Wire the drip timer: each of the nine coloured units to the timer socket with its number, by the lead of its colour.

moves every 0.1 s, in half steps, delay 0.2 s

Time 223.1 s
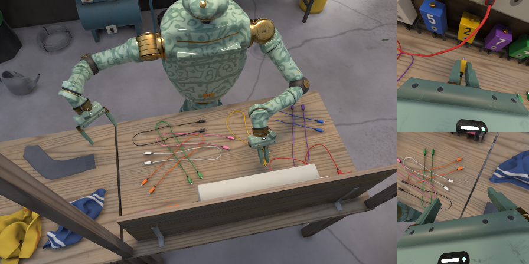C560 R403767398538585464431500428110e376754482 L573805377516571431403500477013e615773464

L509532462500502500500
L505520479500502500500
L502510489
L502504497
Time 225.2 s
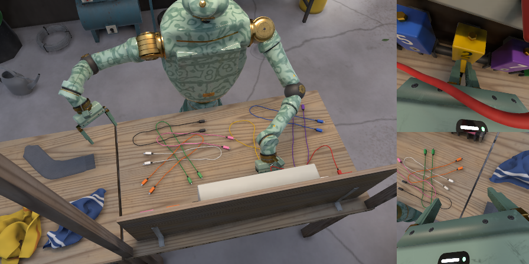C560 R402767399538585463431500428110e376754482 L579813357514572432402500480012e609770455

L501500503
hold
L499500502
L499500502
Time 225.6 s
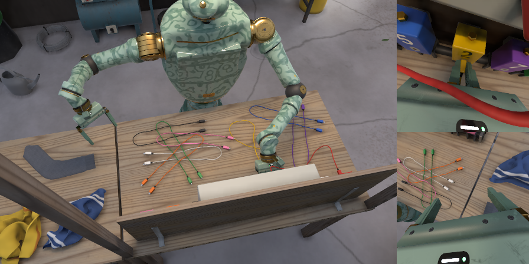C560 R403767398538585464431500428110e376754482 L579813357514572432402500479012e610770455

hold
hold
hold
L501500503500500500515
hold
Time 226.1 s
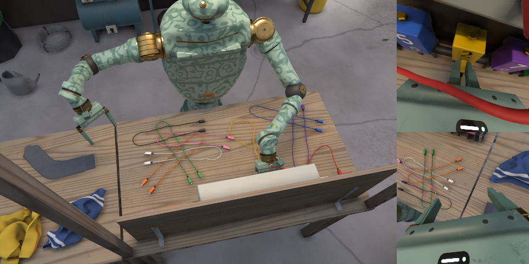C560 R403767398538585464431500428110e376754482 L579813357514571432402500479012e610770455

hold
hold
L499492509
L494478523
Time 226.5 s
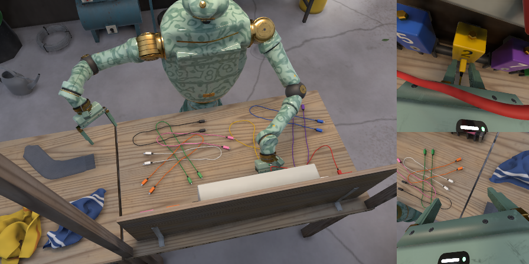C560 R403767398538585464431500428110e376754482 L579813357514571432402500479027e610770455

L492460540
L489444558
L486438573
L482438582e533490530
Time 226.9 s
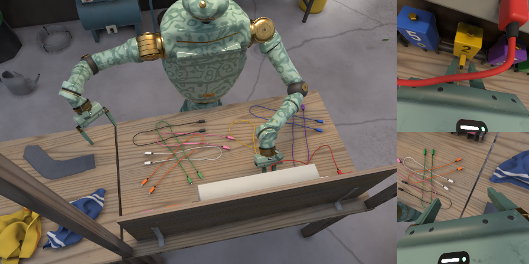C560 R403767398538585464431500428110e376754482 L578806365514571431402500479027e615770459

L485432582504496501480e526484518
L490422578513490502500e514480497
L502424572525480503500e501474474
L520438567535466505500e497460459
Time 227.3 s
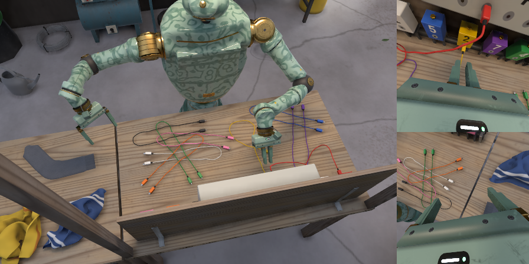C560 R403767398538585464431500428110e376754482 L575791382516574434403500476005e620767463

L528472572534460506500e509458472
L525520587523460506500e523472506
L518552602512460503500e531482526
L509560608504460501500e531482526
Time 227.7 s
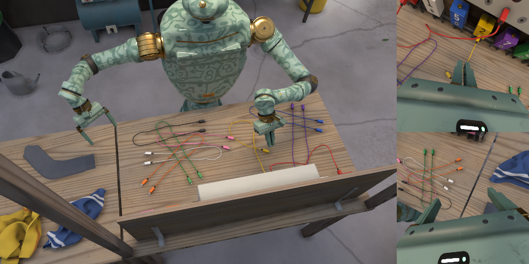C560 R402767398538585464431500428110e376754482 L579784395525585454410503456005e621761458

L503554587500468500500e517496521
L499542550500478500500e505508513
L499532523498486499500e497514505
L500526514498490499500
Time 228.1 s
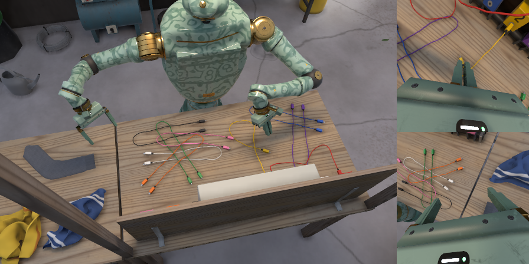C560 R402767398538585464431500428110e376754482 L580795415535586463424503435005e626759464

L499524512498490499500
L499524512497490498500
L498526513497490498500
L492524509496494499500e474558528
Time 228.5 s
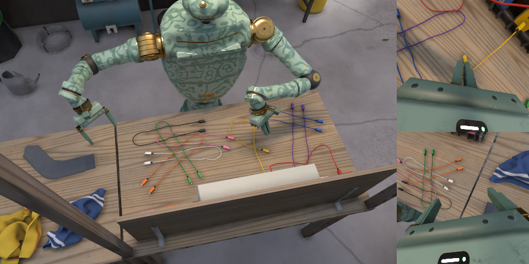C560 R403767398538585464431500428110e376754482 L580801418538585464429502429005e625761465

L497528508496492499500e445614566
L508548491495484497500e436610565
L515570467493478495500e454560529
L512556455495484497500
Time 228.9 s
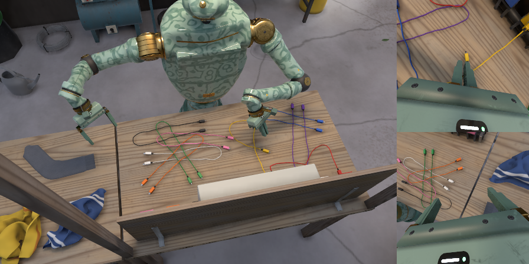C560 R403767398538585464431500428110e376754482 L580809418543584465436501423005e616779475

L510532456
L506512470498498499500
L503506485
hold
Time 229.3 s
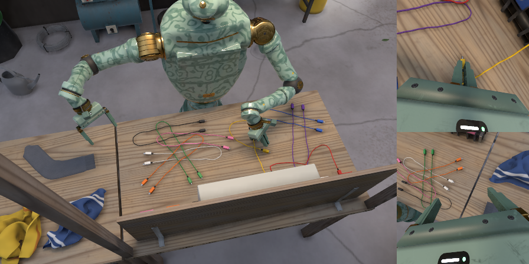C560 R403767398538585464431500428110e376754482 L582817410547582467442501418005e613781472

L501500498499500502529
hold
L500498500500500500500
hold
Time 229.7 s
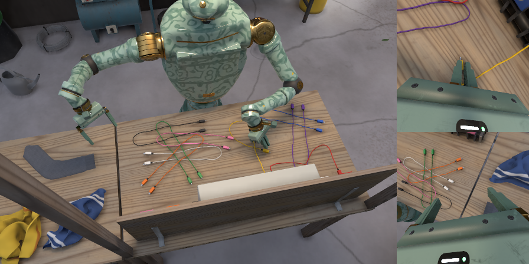C560 R403767398538585464431500428110e376754482 L582818409547582467442500418023e613781472

hold
L500500500
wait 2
L500506500500494500494
L503514499500484500500
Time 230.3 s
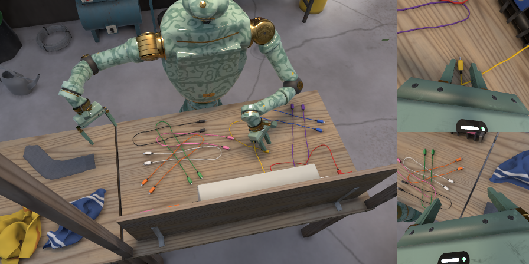C560 R403767398538585464431500428110e376754482 L582818409547582467442500418034e613781472

L506524499500476500500
L506530499500472500500
L506536499500476500500e467526506
L503540499500486500500e469526513
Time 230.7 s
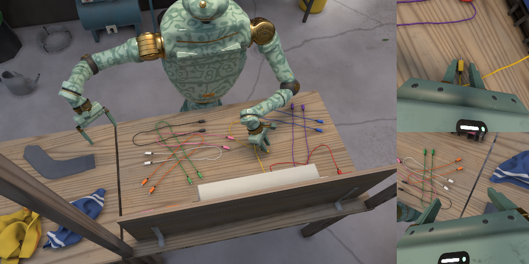C560 R403767398538585464431500428110e376754482 L583822409551582475456500410028e608784471

L502532501500494500500e482516512
L499520502e492508509
L499510502e493508507
L500504500e493508507
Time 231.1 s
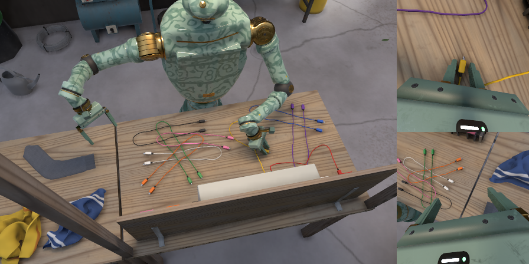C560 R403767398538585464431500428110e376754482 L584829409553582479462500407028e604788473

hold
hold
hold
L502502501500500500471
hold
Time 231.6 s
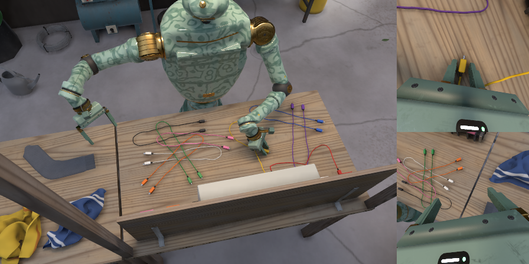C560 R403767398538585464431500428110e376754482 L583830409553582479462500407028e602789474

hold
hold
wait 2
L491480503e480514511
L482454505499502502500e455530520
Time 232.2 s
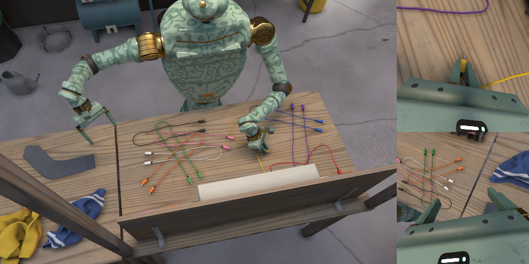C560 R402767398538585464431500428110e376754482 L584830409553582479462500407012e602789474

L479420503499512497500e424542526
L483394496500524493500e402542523
L490378486501534488500e406528506
L497376476500542486500e424512484
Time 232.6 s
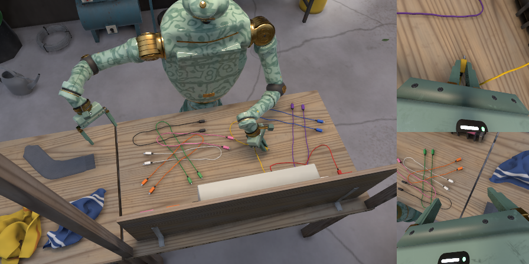C560 R403767398538585464431500428110e376754482 L580818409552582475456500410012e588797479

L500374464497546486500e436498466
L502376455496548488500e446488448
L499386441496548492500e458474430
L500398422498548496500e467462417
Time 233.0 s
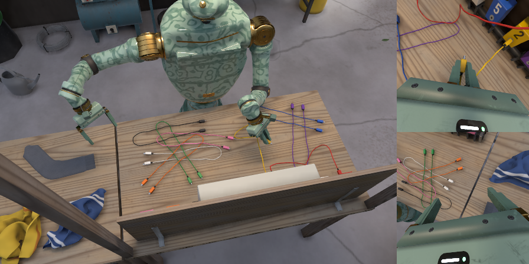C560 R403767398538585464431500428110e376754482 L579795404549578461434504425012e576798476

L502418405499546502500e484450414
L505442394501546506500e518444420
L511492403505544511500
L517540425508540513500
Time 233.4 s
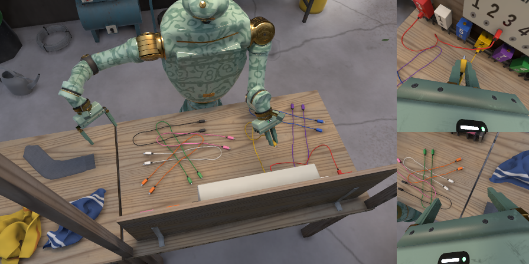C560 R402767398538585464431500428110e376754482 L579772385531578445411505456012e569787455

L520550446505528511500
L514536461499514504500
L506520477
L501512488
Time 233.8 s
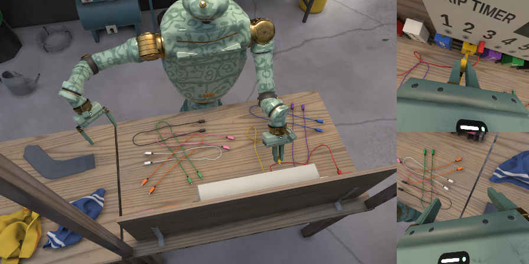C560 R403767398538585464431500428110e376754482 L583779370512582444402500478012e584783453

L501506496
hold
hold
hold
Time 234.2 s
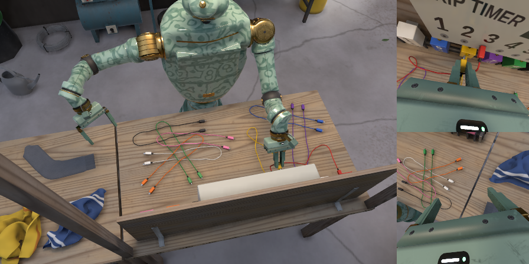C560 R403767398538585464431500428110e376754482 L583781368512581443402500479012e586783453

hold
L507498490502502501500
L512496479
L514494473
L512494475
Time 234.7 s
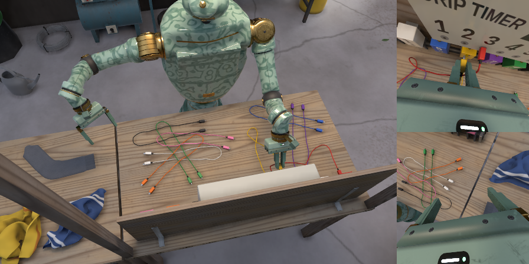C560 R403767398538585464431500428110e376754482 L584781366511582444402499480012e586782453

L510498478
L508502481
L506502480
L505498479
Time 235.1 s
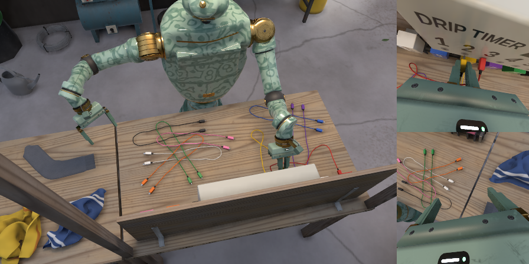C560 R403767398538585464431500428110e376754482 L586780360511582444402499480012e588778449

L506500477
L504500476
L505500482
L504500483
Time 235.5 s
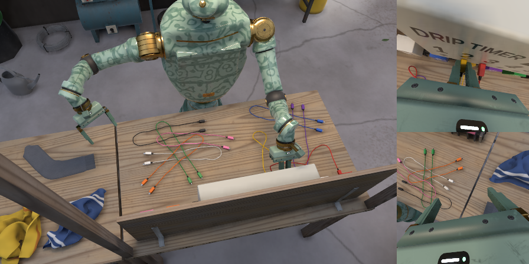C560 R402767399538585463431500428110e376754482 L587780358510583445402500481012e588775447

L502500494
L501500503
L499500504
hold
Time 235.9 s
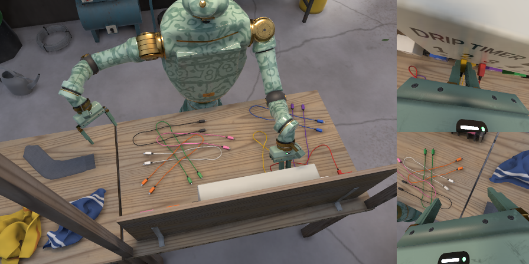C560 R403767398538585464431500428110e376754482 L587780358511582444402499480012e588776447

hold
hold
L498500503501500498515
hold
hold
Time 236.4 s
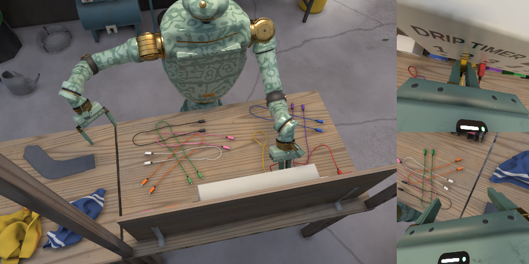C560 R403767398538585464431500428110e376754482 L587780358511582444402499480012e588777448

hold
L501496503
L499484512
L497470525
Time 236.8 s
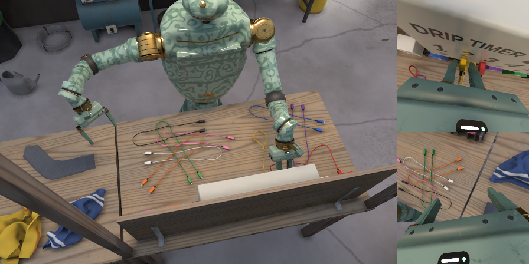C560 R403767398538585464431500428110e376754482 L586780358511582444402500480027e588777448

L504456547502496504500e488504499
L516450565505492503500
L545462572508488506500
L570480572510482507506
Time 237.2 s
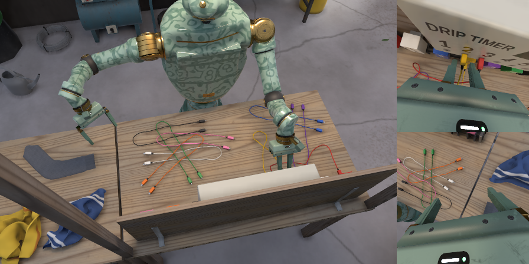C560 R402767398538585464431500428110e376754482 L587775364511582444402499479027e586777448

L581486570507478505500e429506490
L580492567503476502500e395494479
L577502572504474501500e413488482
L580508579506472499500e455492491
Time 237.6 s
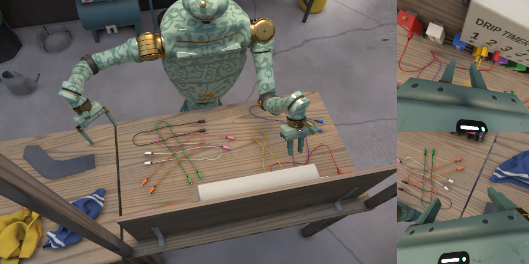C560 R403767398538585464431500428110e376754482 L601768380515585449406496466033e571779446

L583514581502468497500e496512509
L581524580499462494500e520532531
L564530566497462491500e527546550
L542532545496466488500e527548560
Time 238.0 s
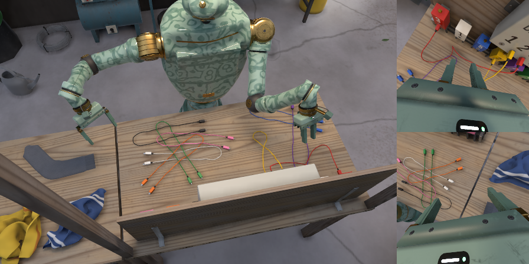C560 R403767398538585464431500428110e376754482 L618770396525585454415497447033e568781448

L521522526497476491500
L508510510
hold
hold
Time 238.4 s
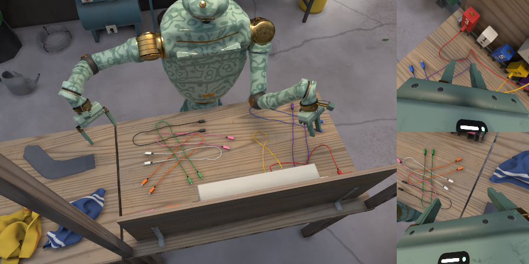C560 R403767398538585464431500428110e376754482 L626776405540582459428500430033e572788457

hold
B500497507
B499490522
B498482540
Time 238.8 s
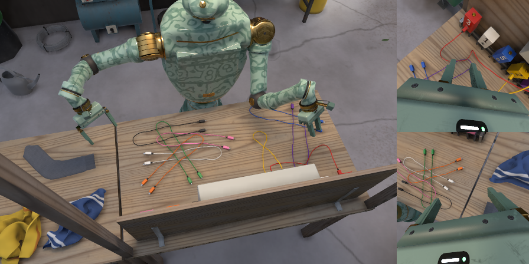C560 R403767397538585464431500427110e376754481 L626776405540582459429500430033e572788457

B497476553
B497472560
B498472560
B498477552
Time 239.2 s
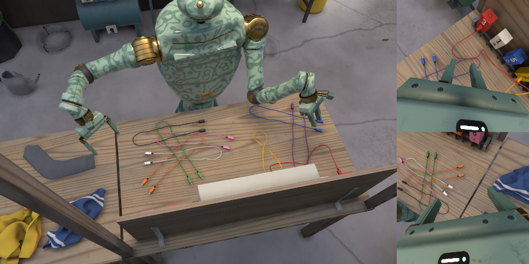C560 R410767383543585470442500418110e371754462 L630776423545582465439500420033e568788466

B498483538
B499492518
hold
L502500501
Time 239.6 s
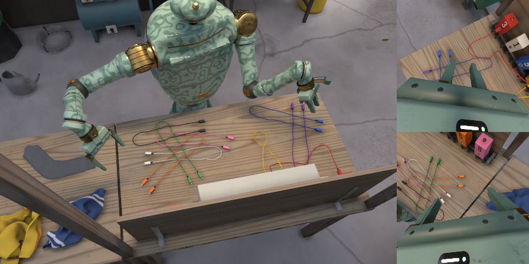C560 R417767372546585475452500412110e370754446 L631776437549582471449500414033e565788473

hold
hold
L522514503500494500500
L548532504500488500500
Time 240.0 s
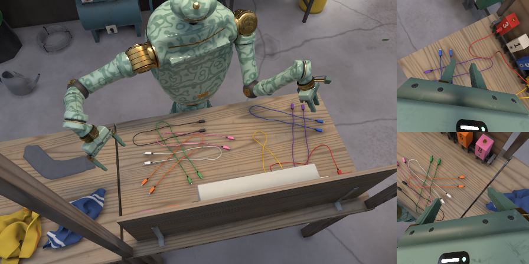C560 R417767372546585475452500412110e370754446 L631776437549582471449500414033e565788473

L572554508500484500500
L581572509498484499500
L572590508498484499500e550520583
L552600506498484499500e533518576
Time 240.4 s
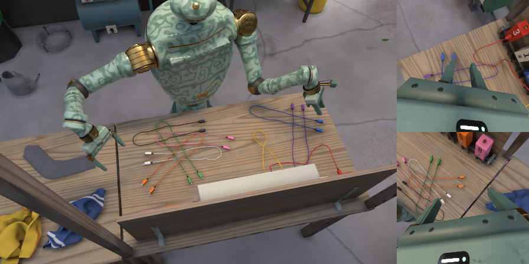C560 R417767372546585475452500412110e370754446 L642784437551582475457500410033e572790479

L533608505498484499500e514518565
L517606504499486497500e500514553
L506584502500492500500e497510537
L502556501500496500500
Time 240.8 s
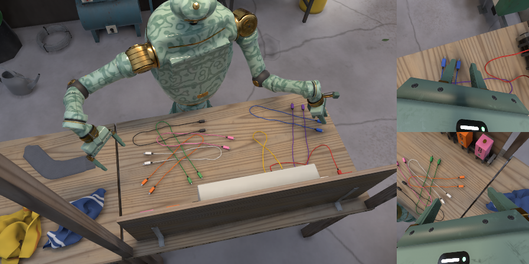C560 R417767372546585475452500412110e370754446 L652809438554582482469500405033e579794497

L502532501
L500514500
L499506502
hold
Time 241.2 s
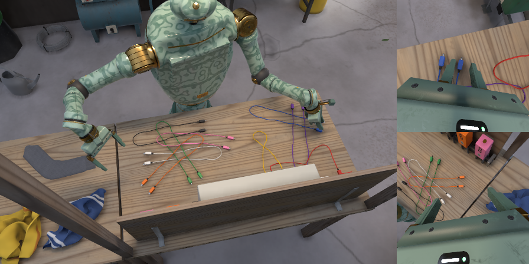C560 R417767372546585475452500412110e370754446 L653817438555582483470500404033e579795500

hold
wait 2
L507530500500500500494
L512558501500502500500
L509556501
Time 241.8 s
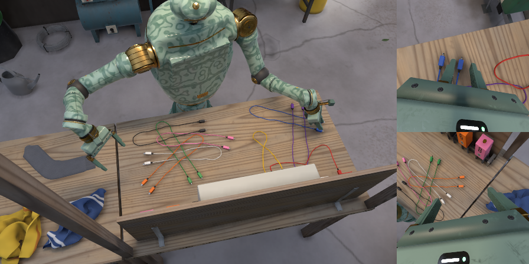C560 R417767372546585475452500412110e370754446 L653818438555582483470500404033e579795501

L503538499498502499500
L500522500
L499512502
L500506500
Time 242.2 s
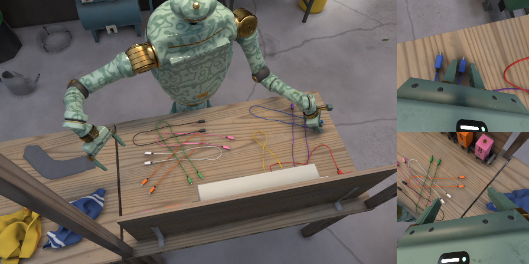C560 R417767372546585475452500412110e370754446 L655828438555582482469500405027e580796504

hold
hold
L500500500500500500472
hold
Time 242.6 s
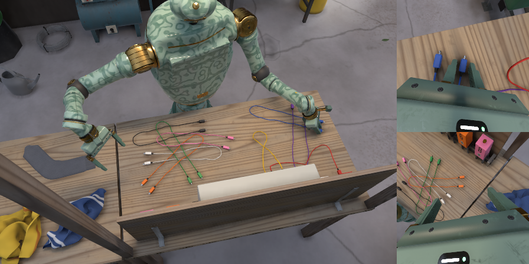C560 R417767372546585475452500412110e370754446 L654830438555582482469500405028e580796504

hold
hold
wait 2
L492478504
L482452505499502502500
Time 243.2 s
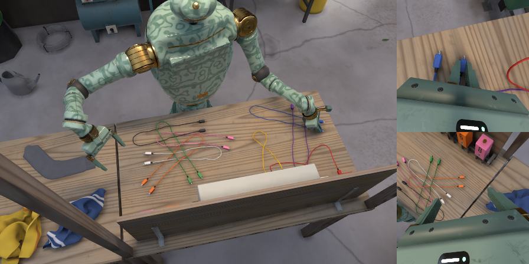C560 R417767372546585475452500412110e370754446 L654830438555582482469500405012e580796504

L476422500499508502500e493502493
L471398492500514500500e497498479
L469384481500522500500e502492462
L467380470502530501500
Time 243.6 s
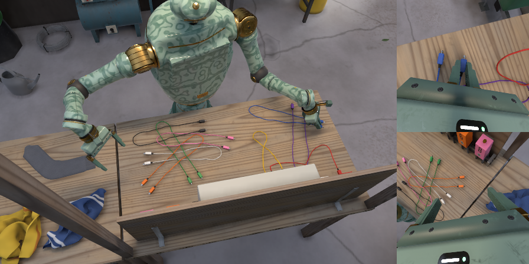C560 R417767372546585475452500412110e370754446 L650818438554582479465499406012e578796503

L460386456502534501500
L451394445500534500500
L436412430500534500500
L427428419500534500500
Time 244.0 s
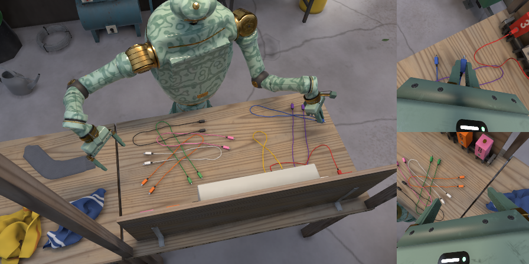C560 R417767372546585475452500412110e370754446 L641791430547582467443500418012e578792488

L422442413500532500500e477470431
L418450410500532500500e476470440
L417458409499532502500e473470443
L414466410499532502500e476470450
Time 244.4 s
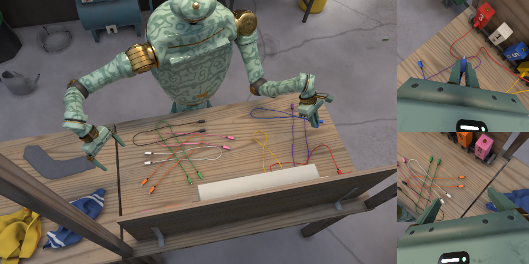C560 R417767372546585475452500412110e370754446 L625778412538582457425500434012e572786473

L414488410500534500500
L422516415498538499500
L438560431497538501500
L458596452497536501500
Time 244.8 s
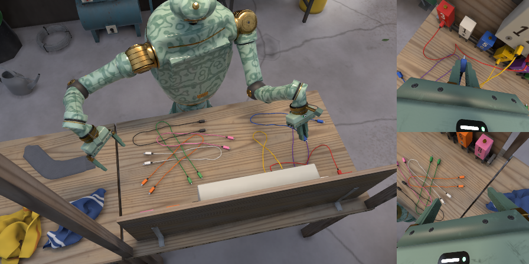C560 R417767372546585475452500412110e370754446 L607775392526582450411501454012e569781466

L477612460497530501500
L491608457499522502500
L502598451499514502500
L509586448498510499500
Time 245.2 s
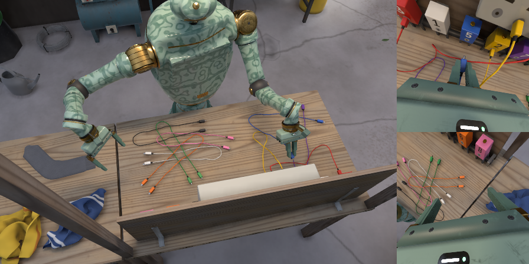C560 R417767372546585475452500412110e370754446 L600797382514582445403500475012e574785473

L510566456
L510542471498502499500
L509524484
L505512493
